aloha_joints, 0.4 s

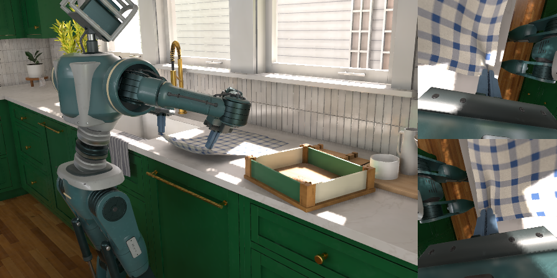R joints 68 53 -77 105 -78 84 -36, 382 -170 77, -29 34 -89, 95 -1 -31, 2. L joints 77 51 -88 104 -74 80 -38, 388 162 77, -30 -32 -90, -95 1 31, 2. Torso joints 487. Base. Camera -622 -1368 545, 62 74 -27, 76 -65 -4
[1.343, 0.884, -1.541, 1.807, -1.287, 1.394, -0.668, 0.02, 1.187, 0.921, -1.350, 1.840, -1.357, 1.461, -0.636, 0.02, 0.487, 0.000, 0.000, 0.000]

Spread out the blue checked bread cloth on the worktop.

[1.244, 0.782, -1.574, 1.592, -1.227, 1.435, -0.774, 0.18, 1.107, 0.820, -1.396, 1.631, -1.313, 1.499, -0.733, 0.18, 0.487, 0.000, 0.000, 0.000]
